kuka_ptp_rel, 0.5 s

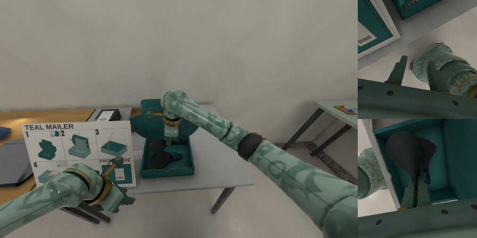R joints 67 14 -54 91 109 -134 29, 511 -44 920, 3 15 -99, 99 -15 1, 4. L joints 49 50 -64 135 86 -98 56, 353 134 848, 11 -29 -95, -75 -65 11, 40. Torso joints 294. Base. Head -12 40. Camera 167 -18 1339, 75 -16 -64, -21 -98 0

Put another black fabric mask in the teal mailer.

R: PTP_REL {A1 -3.60, A2 -1.12, A3 1.30, A4 -2.63, A5 -6.18, A6 2.75, A7 -5.49}
R: GRIP(0.0)
